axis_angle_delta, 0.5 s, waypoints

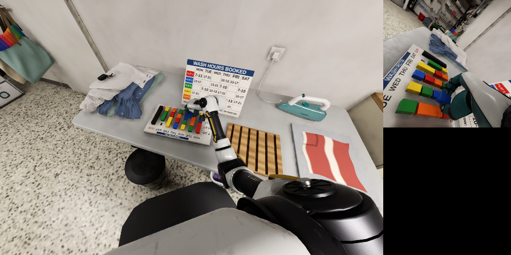R 584 -183 830, 22 9 -97, 72 65 23, 19, tips 15 29 124, 24 63 125, 7 64 125, -10 43 56, -22 42 51. Base. Head -17 52. Camera 87 -26 1419, 55 -18 -81, -30 -95 1

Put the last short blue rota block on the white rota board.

position: 0.0 0.0 0.0; gripper: 0.4; thumb: 0.2 1.7 -0.5; index: -0.1 -0.8 -0.2; middle: 0.0 -0.8 -0.3; ring: 0.0 -0.1 0.0; little: 0.0 0.0 0.0
base: 0.0 0.0 14.2
head: 0.1 -0.1
